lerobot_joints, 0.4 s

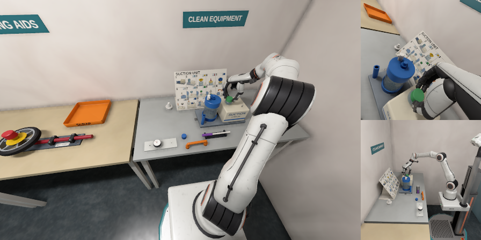R joints 38 27 77 16 79 -104, 638 -285 190, 0 1 -100, 86 51 0, 36, tips 21 35 176, 33 92 178, 9 92 178, -15 61 80, -31 59 73. Torso joints 465. Base. Camera 20 144 691, 67 -9 -74, -14 -99 0
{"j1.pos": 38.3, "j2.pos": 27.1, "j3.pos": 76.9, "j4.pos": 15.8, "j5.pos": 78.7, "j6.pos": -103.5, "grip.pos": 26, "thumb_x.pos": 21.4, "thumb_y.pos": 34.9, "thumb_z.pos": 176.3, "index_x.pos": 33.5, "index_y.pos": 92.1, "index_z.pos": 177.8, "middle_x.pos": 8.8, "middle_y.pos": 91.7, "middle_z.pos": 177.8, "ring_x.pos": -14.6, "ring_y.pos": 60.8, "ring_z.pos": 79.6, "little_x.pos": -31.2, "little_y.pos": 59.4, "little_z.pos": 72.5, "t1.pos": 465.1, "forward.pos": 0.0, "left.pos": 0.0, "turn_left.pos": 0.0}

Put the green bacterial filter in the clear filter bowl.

{"j1.pos": 38.3, "j2.pos": 27.3, "j3.pos": 77.9, "j4.pos": 16.6, "j5.pos": 77.5, "j6.pos": -103.9, "grip.pos": 16, "thumb_x.pos": 22.3, "thumb_y.pos": 47.6, "thumb_z.pos": 173.7, "index_x.pos": 32.5, "index_y.pos": 84.8, "index_z.pos": 176.0, "middle_x.pos": 9.1, "middle_y.pos": 85.6, "middle_z.pos": 175.9, "ring_x.pos": -15.0, "ring_y.pos": 61.3, "ring_z.pos": 79.2, "little_x.pos": -30.6, "little_y.pos": 59.3, "little_z.pos": 72.5, "t1.pos": 465.1, "forward.pos": -0.1, "left.pos": 0.0, "turn_left.pos": 0.0}
